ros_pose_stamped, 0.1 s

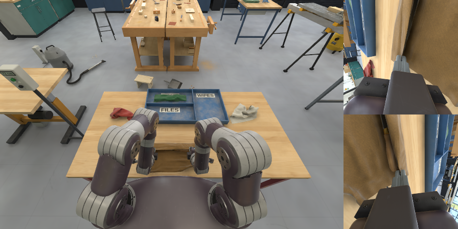R 381 -130 842, 71 6 -70, 70 -1 71, 3. L 377 122 841, 70 -6 -71, -71 1 -70, 2. Base. Head 0 52. Camera 18 0 1683, 61 0 -79, 0 -100 0
right_pose: {position: {x: 0.3813, y: -0.1300, z: 0.8420}, orientation: {x: 0.645, y: 0.659, z: 0.295, w: 0.251}}
right_gripper: {position: 0.0026}
left_pose: {position: {x: 0.3774, y: 0.1224, z: 0.8414}, orientation: {x: -0.643, y: 0.664, z: -0.288, w: 0.250}}
left_gripper: {position: 0.0021}
base: {forward: 0.0000, left: 0.0000, turn_left: 0.000}
head: {pan: 0.000, tilt: 0.909}

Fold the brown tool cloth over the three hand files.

right_pose: {position: {x: 0.3730, y: -0.1300, z: 0.8412}, orientation: {x: 0.645, y: 0.659, z: 0.294, w: 0.251}}
right_gripper: {position: 0.0053}
left_pose: {position: {x: 0.3711, y: 0.1223, z: 0.8386}, orientation: {x: -0.643, y: 0.664, z: -0.288, w: 0.250}}
left_gripper: {position: 0.0045}
